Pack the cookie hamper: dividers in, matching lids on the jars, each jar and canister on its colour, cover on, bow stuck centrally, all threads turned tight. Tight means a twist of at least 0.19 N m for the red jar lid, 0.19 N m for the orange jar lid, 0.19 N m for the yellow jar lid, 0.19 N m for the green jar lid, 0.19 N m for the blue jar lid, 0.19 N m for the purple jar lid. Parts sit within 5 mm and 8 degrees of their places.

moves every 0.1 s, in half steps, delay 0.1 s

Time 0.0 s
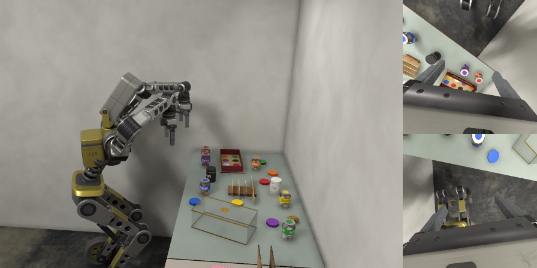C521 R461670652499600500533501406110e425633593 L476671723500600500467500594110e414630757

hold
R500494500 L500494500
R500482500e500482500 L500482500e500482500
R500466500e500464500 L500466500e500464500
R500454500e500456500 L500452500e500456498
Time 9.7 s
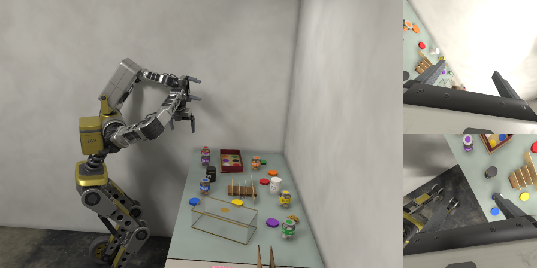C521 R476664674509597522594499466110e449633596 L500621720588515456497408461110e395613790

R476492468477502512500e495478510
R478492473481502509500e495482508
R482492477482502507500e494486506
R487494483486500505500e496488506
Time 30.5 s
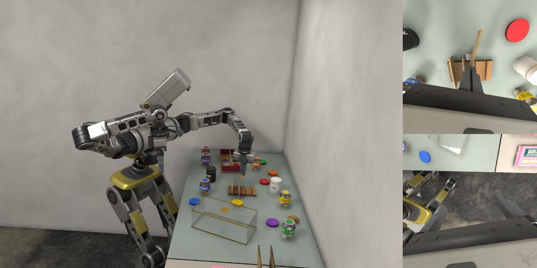C521 R460661564500600500518500402110e392626549 L559723669500600500592500461002e540661735

L478500624502556500500
L478500626502556500500
L478500626500556500500e393522581
L478500626500556500500e388524569
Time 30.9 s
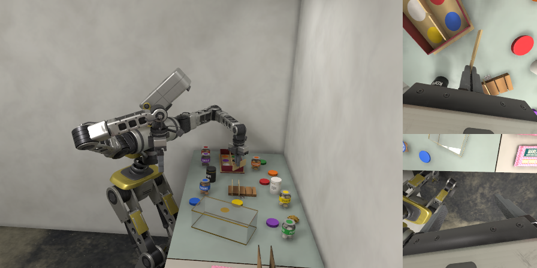C521 R460661564500600500518500402110e392626549 L554723697500600499568500427002e521664758

L476502624502556500500e387526555
L478502626502558500500
L478502624502558500500
L480500618502552500500
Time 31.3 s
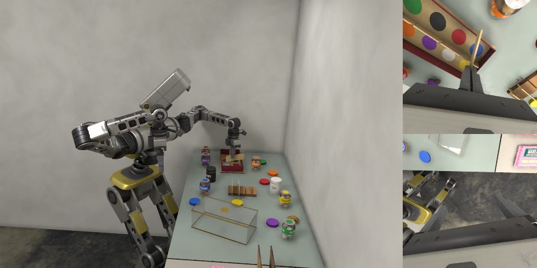C521 R460661564500600500518500402110e392626549 L549723724500600499532499405002e496669770

L481500603502548500500e425504511
L487500575500536500500
L493500547500522500500
L497500520
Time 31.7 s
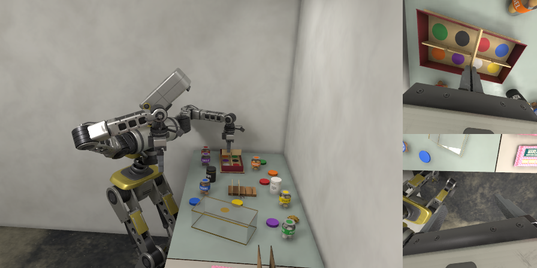C521 R460661564500600500518500402110e392627549 L545723744500600499502499400002e479670773

hold
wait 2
L500500500500502500500
L500504500
L502514498
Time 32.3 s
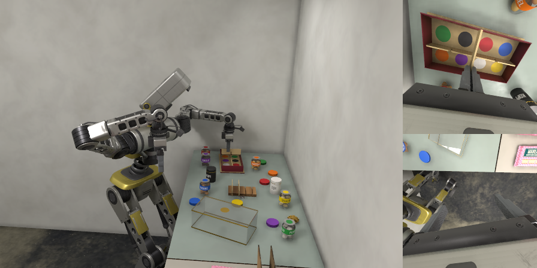C521 R460661564500600500518500402110e392626549 L545723745500600500499500400002e478669773

L502520498
L500522498
L500522500
L500520500
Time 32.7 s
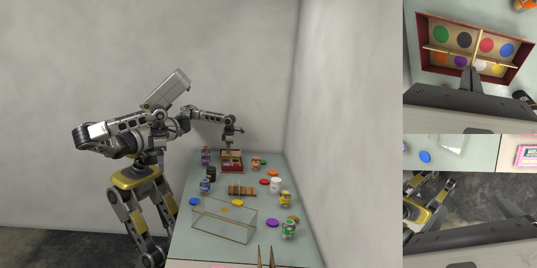C521 R460661564500600500518500402110e392626549 L545727745500600500499500400002e478669773

L500516498
L500512496e500506500
L500512494e500506500
L500514494e502504500
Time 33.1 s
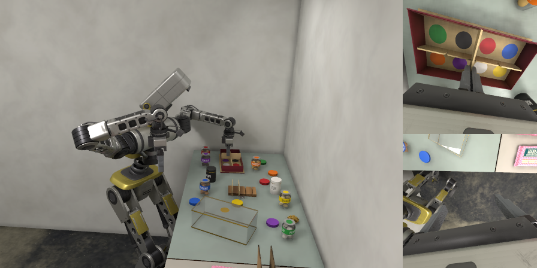C521 R460661564500600500518500402110e392627549 L545730745500600500499500400002e479670773

L500518496e502502500
L500524498e502502500
L500524500e502502500
L500518500e502502500
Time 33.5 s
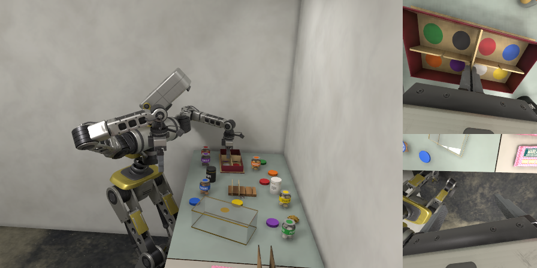C521 R460661564500600500518500402110e392626549 L545735744500600500499500400002e479670773

L500510500e500502500
L500504500e500500500
Le500502500
hold
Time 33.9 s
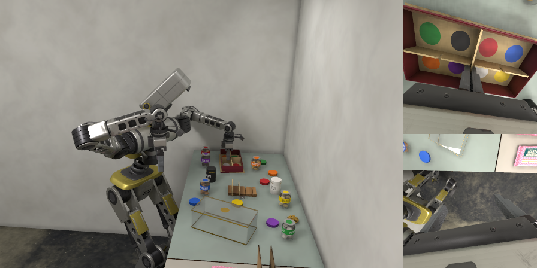C521 R460661564500600500518500402110e392626549 L545737744500600500499500400002e480671773

hold
L500504500500500500518
hold
hold
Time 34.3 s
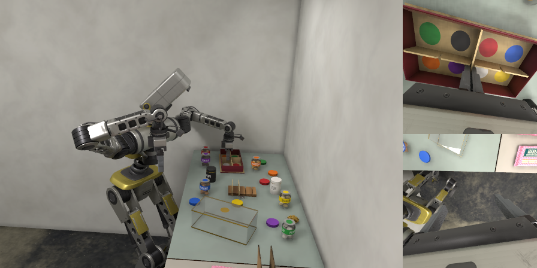C521 R460661564500600500518500402110e392627549 L545737744500600500499500400013e480671773

hold
L500492500
L500480500
L500458498500498500500
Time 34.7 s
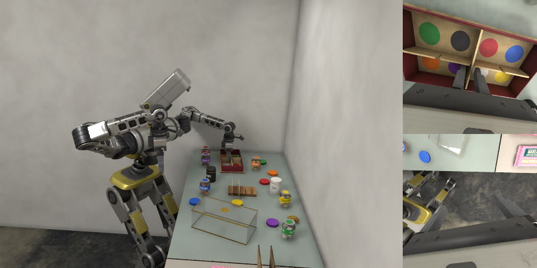C521 R460661564500600500518500402110e392627549 L545737744500600500499500400020e480671773

L500434496e498494500
L501424480500490500500e508496499
L505428452500478500500e528498498
L507448421500464502500
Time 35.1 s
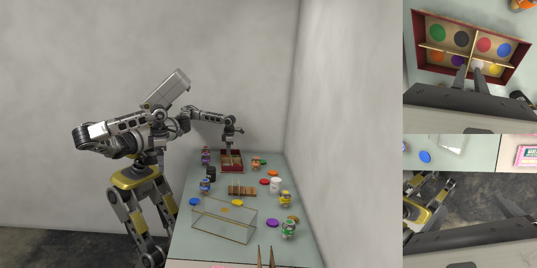C521 R460661564500600500518500402110e392627549 L545724742500600500502500400020e480670773

L509472395500452502500
L510490379500444500500
L510498373500442500500
L510500371498440500503
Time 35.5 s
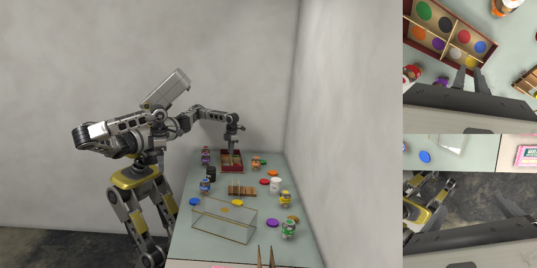C521 R460661564500600500518500402110e392626549 L547716720500600500535500406020e495668771

L510500373498440500500
L510500373500440500500
L510500373500440500500
L510500371498440500500
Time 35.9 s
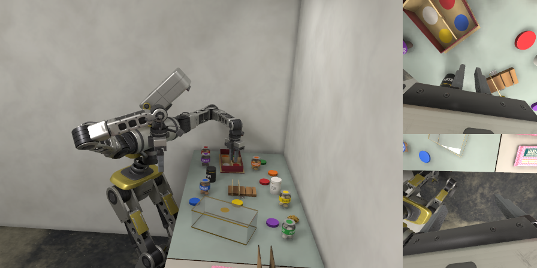C521 R460661564500600500518500402110e392626549 L549716693500600501572500430023e520664758

L510500371498440500500
Re500502500 L510506377498442500500e573482391
L509516385498446500500
L508520407500456500500
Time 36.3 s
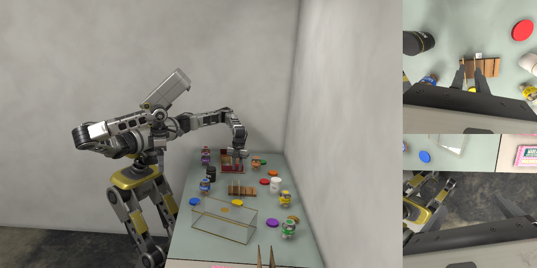C521 R460661564500600500518500402110e392626549 L551717665500600500595501468023e540660736

L504522438500470500500
L504516468498484498500
L501508490
L500502498500498500500
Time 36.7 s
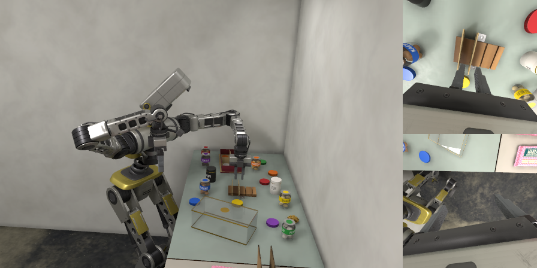C521 R460661564500600500518500402110e392627549 L552721650500600500600500492023e546660721

hold
hold
L504518500
L504538500
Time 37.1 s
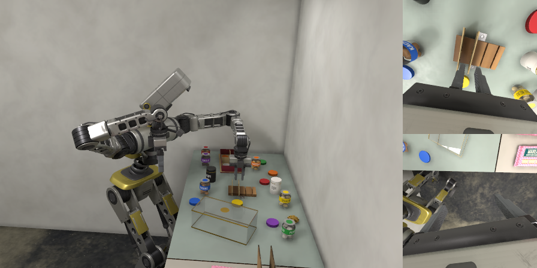C521 R460661564500600500518500402110e392627549 L552722650500600500600500493023e546660721

L504560500
L502568500
L500552500
L500528500
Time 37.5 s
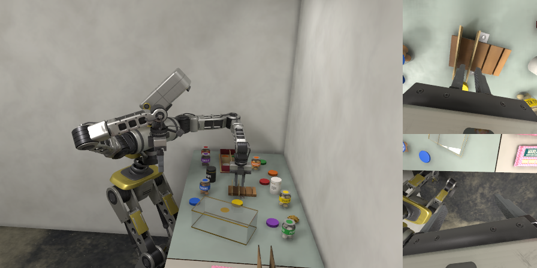C521 R460661564500600500518500402110e392627549 L553733649500600500600500493023e547664720

L500512500
L500502500498500500477
hold
L500500500500500500500
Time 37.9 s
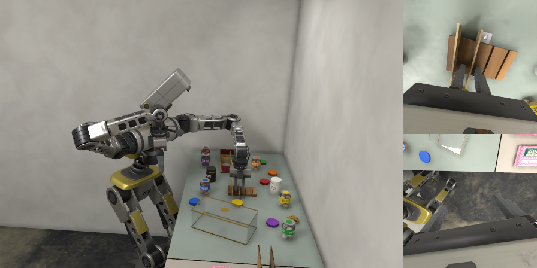C521 R460661564500600500518500402110e392627549 L553737649500600500600500493012e547666720

hold
L500498500
L500488500
L500474500500502500500
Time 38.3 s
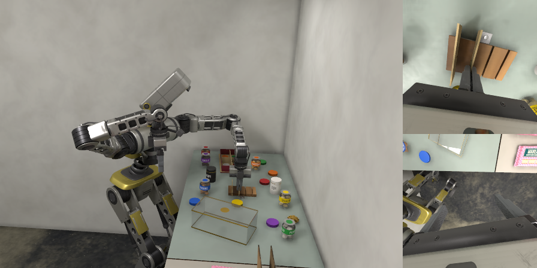C521 R460661564500600500518500402110e392627549 L553737649500600500600500493002e547666720

L499456508500504500500
Re502500500 L499444520500510500500e494476524
L497448546500526500500
L493462573500540500500
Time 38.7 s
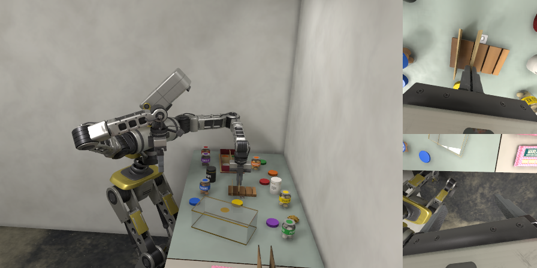C521 R460661564500600500518500402110e392627549 L553728651500600500599500489002e546663723

L488480597500552500500
L487494613502562500500
L488500621502566500500
L488502621502568500500
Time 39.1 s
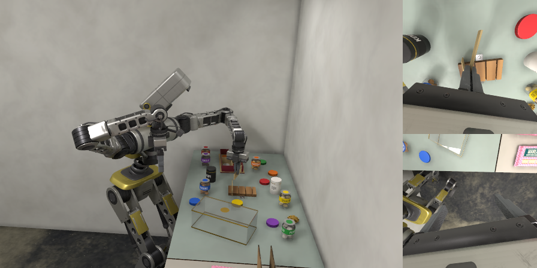C521 R460661564500600500518500402110e392627549 L551723671500600500588500453002e536662742

L488502621500568500500
L488500621500568500500
L488500621502568500500e390514567
L488500619502566500500e389516555
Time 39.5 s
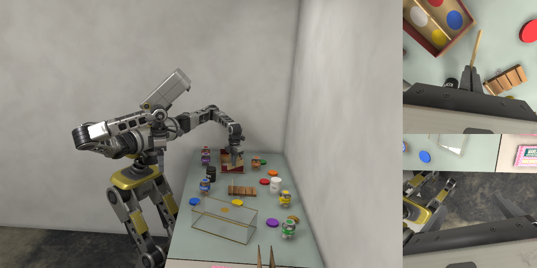C521 R460661564500600500518500402110e392627549 L548723698500600499554499416002e514664762

L487502611500562500500e398512539
L490500599502556500500
L493500573502540500500
L497500544502524500500
